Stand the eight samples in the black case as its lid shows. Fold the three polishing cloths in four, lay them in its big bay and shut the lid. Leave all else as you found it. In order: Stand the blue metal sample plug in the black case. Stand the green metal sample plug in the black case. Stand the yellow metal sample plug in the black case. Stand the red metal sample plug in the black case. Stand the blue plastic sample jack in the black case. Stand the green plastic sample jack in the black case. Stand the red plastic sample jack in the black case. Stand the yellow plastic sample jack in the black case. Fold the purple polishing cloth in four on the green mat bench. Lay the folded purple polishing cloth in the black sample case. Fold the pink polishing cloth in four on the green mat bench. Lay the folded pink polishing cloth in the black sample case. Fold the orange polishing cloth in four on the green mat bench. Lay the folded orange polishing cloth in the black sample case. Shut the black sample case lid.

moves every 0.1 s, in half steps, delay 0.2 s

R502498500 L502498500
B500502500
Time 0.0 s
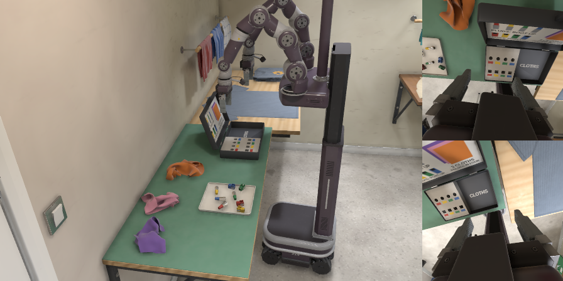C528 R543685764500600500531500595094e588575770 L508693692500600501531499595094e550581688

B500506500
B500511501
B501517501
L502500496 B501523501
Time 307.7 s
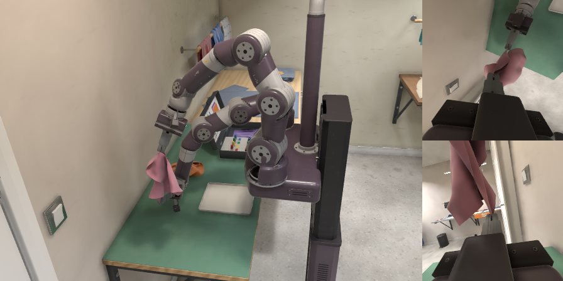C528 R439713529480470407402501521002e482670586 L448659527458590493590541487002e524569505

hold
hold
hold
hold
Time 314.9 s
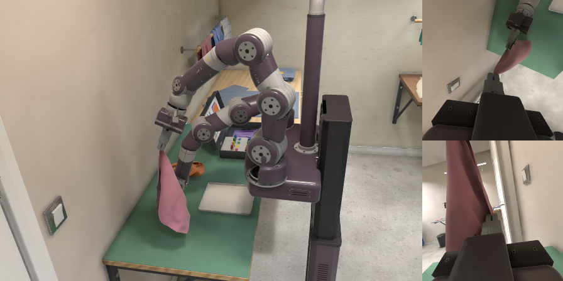C528 R439713529480470407402501521002e482670586 L448657527458590493590541487002e525569504

hold
Re510506501 Le500502500
hold
hold
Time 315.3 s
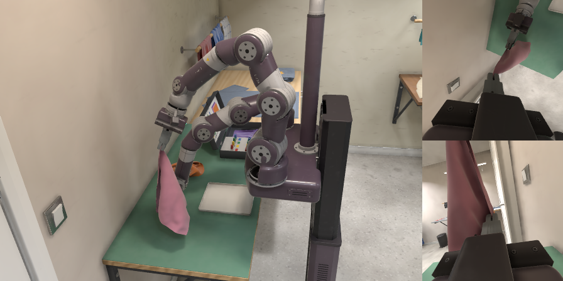C528 R439713529480470407402501521002e483670586 L448657527458590492590541487002e525569504

hold
R499498506510500501500 L496500498
R495498513520500502500 L489506495
R492496521528498501500 L483512494
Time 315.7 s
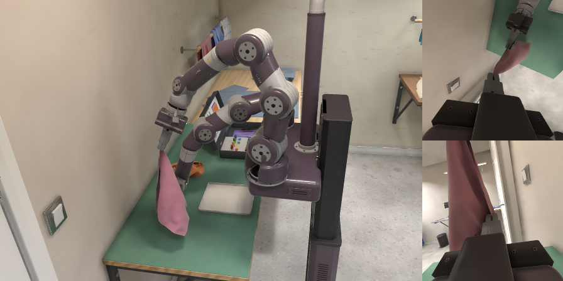C528 R439713529479472406402501521002e483669587 L448657527458590493590541487002e525569505

R491494525532498502500 L481514494500500498500
R491494527537498504500 L479514492500502498500
R494496531537500506500 L481516490
R496496533537500508500 L483516490
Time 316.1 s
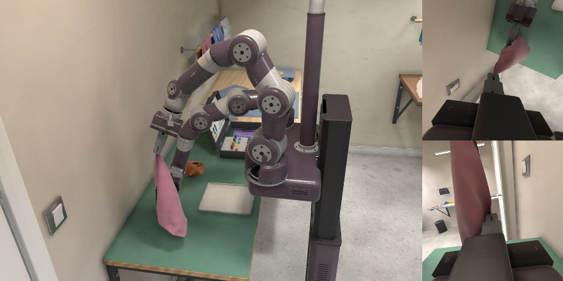C528 R437713534480493402402494521002e480656592 L443660525459591493591540486002e520570506

R496494533537500510500 L483514492500500500500
R498494532538500512500e534448514 L483516492500502498500
R498492534536502512500 L485516490
R504490536536502514500 L487516489
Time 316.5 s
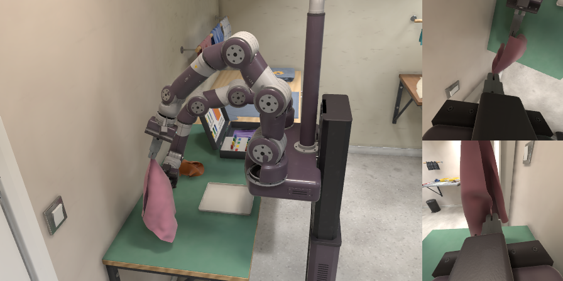C528 R435712541478517404403483519002e481643596 L439664523460591493591539486002e515572507

R504486536536502516500 L489514489500500500500
R504486534534504516500 L491516489500500498500
R506482532532504518500 L491516491
R508480531532506518500 L493518491
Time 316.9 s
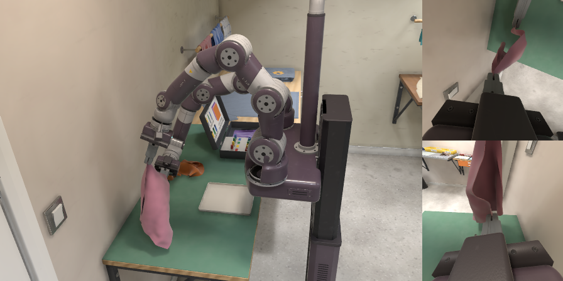C528 R436710549473538411406468515002e487630598 L436668521461592493591538485002e511573507

R510478531532506518500 L495518489500500498500
R511476529532508518500 L497518488
R513474525530510519500 L499518488
R515472522530512517500 L500520486500502500500
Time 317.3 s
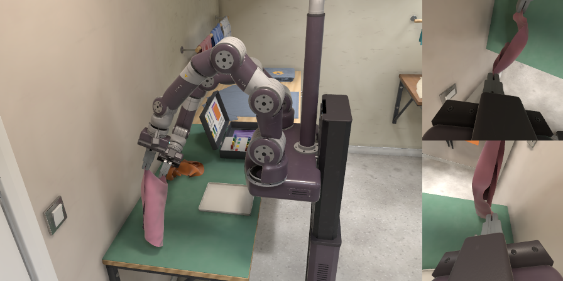C528 R437706555462552423412453511002e493616597 L434672519462592493592537485002e507575508

R515472520530514517500 L502520486500502498500
R516472518532516512500 L502520486
R516470516531518508500 L504522485500500498500
R516470512531522504500 L506522485500502498500
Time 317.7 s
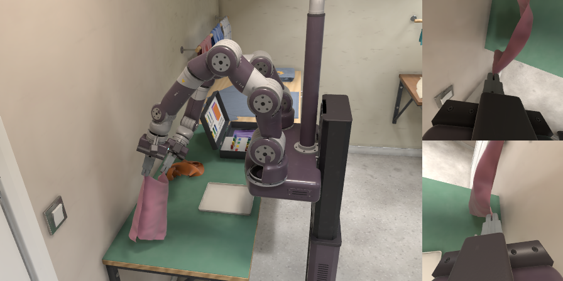C528 R440701560449562440419441508002e502604594 L433676516463593494592536484002e504577507

R515474508530522500500 L509520487
R517478506529524493500 L509518487
R515480504527524489500 L509518487500502498500
R515482504527524487500 L509516487
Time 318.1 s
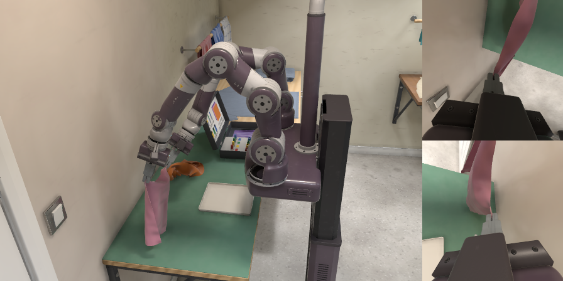C528 R443696562441572463421440508002e513595587 L434681513464593494592535484002e502578506

R514484502526522483500 L511516489500502498500
R516486502524522479500 L511516489500502498500
R514488502522522479500 L509514491
R512488503521520477500 L509512491500502498500
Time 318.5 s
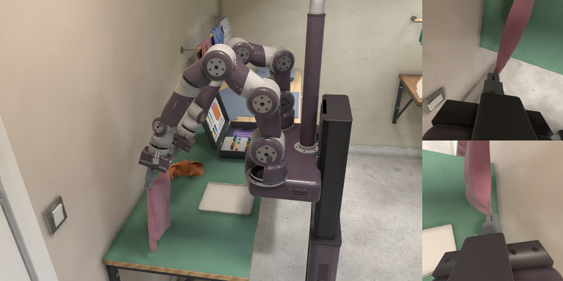C528 R446693563447584487415448511002e521592582 L436685510465594494593533482002e501579506

R512490503521518475500 L509510493
R515492504519518474500 L509512493500504500500
R514490502519518476500 L509512491
R512492503516514480500 L509508493500502498500
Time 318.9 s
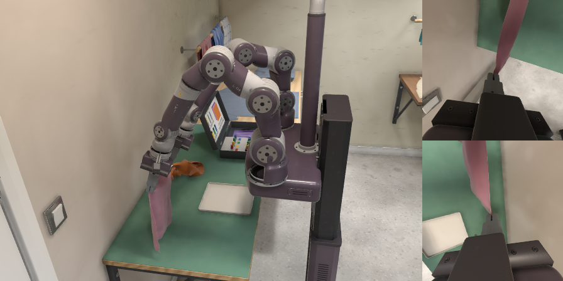C528 R449691564461592506409461516002e520592578 L437688509466594495592533480002e500580505

R510494501512510484500 L509506495
R506496501
hold
R502498502500500498500
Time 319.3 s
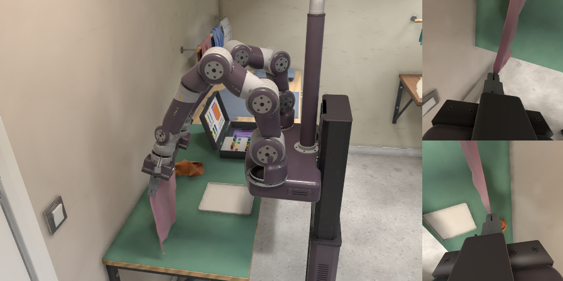C528 R451690564473595517407470520002e517593575 L438690507467594495593532480002e499580504

hold
R502498500500500500500
hold
hold
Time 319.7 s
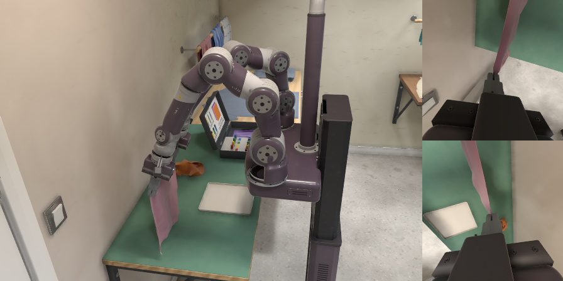C528 R451690564474595517407470520002e516593575 L438690507467594495593532480002e499580504

hold
hold
L502498502
L502498504
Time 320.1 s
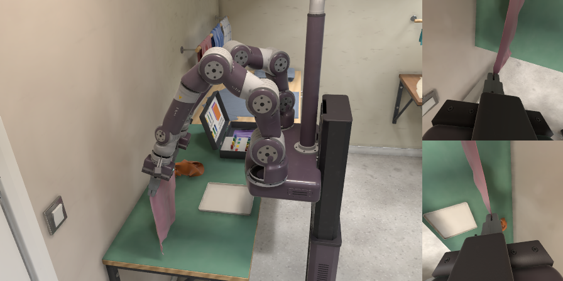C528 R451690564473595517407470520002e516593574 L438690507467594495593532480002e499580504

hold
hold
L502498502
hold
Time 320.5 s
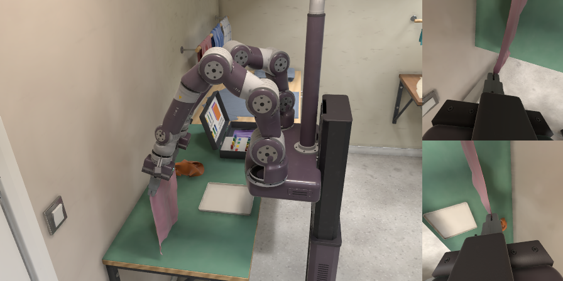C528 R450690564473595517407470520002e516593574 L438690507467594495593532480002e499580504

hold
hold
hold
hold
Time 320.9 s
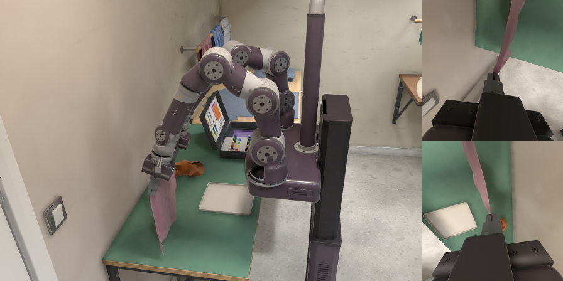C528 R450690564473595517407470520002e516593574 L438690508467594495593532480002e499580505

hold
hold
hold
R502518502500500498500 L502516502500500498500
R504536502499500494500 L504534502499500494500
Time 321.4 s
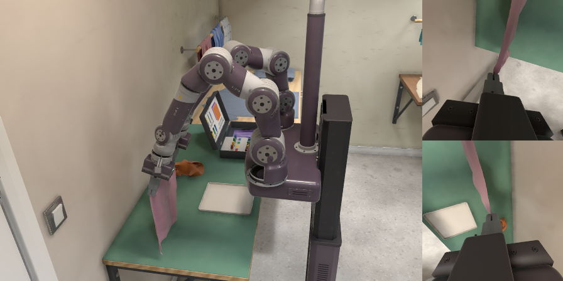C528 R450690564473595517407470520002e516593574 L438690508467594495593532480002e499580505

R520548498499500490500 L518548496497500490500
R539548493497500488500 L537550492497500488500
R557546491497500488500 L557548489497500488500
R567542488496500486500 L565540488497500488500
